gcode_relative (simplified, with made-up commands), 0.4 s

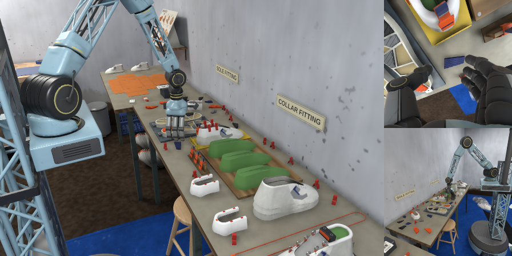R 571 207 71, 0 0 -100, -59 -81 0, 73, tips 0 -49 176, 30 47 178, 0 47 178, -30 47 177. Base. Camera 66 -983 717, 39 81 -44, 89 -45 -3

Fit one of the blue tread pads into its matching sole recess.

G91 G1 X-6.8 Y-13.8 Z-21.1 A-0.1 B-0.1 C0.8 S73.5
